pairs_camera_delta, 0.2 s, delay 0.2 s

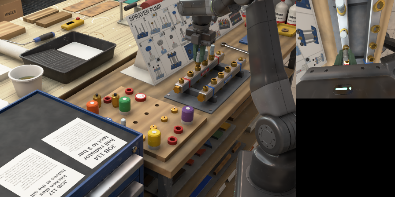R 202 -162 1648, -1 85 53, 82 31 -49, 16. Base. Camera 846, 0 -85 -53

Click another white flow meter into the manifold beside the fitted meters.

position x=+0 y=+15 z=+9 rotation rx=+0.1 ry=+0.0 rz=+0.0 grip=-7
